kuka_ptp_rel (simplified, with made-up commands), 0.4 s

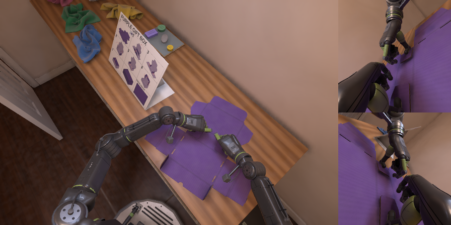R joints 87 37 -98 82 116 -24 -43, 606 -61 775, 31 25 -92, 36 86 36, 28, tips 17 17 107, 16 77 107, 6 44 75, -10 40 66, -22 39 60. L joints 57 25 -45 79 77 -55 -39, 611 47 774, 30 -25 -92, -34 87 -35, 28, tips 16 -17 106, 16 -77 107, 6 -43 75, -10 -40 66, -22 -39 60. Torso joints 228. Base. Camera 233 -17 1666, 38 25 -89, 56 -83 0

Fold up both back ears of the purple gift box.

R: PTP_REL {A1 0.67, A2 0.06, A3 -0.33, A4 0.32, A5 -0.26, A6 -0.41, A7 0.45}
R: GRIP(29.4)
L: PTP_REL {A1 4.92, A2 -0.13, A3 -0.07, A4 -0.83, A5 2.15, A6 -6.25, A7 -0.26}
L: GRIP(28.6)
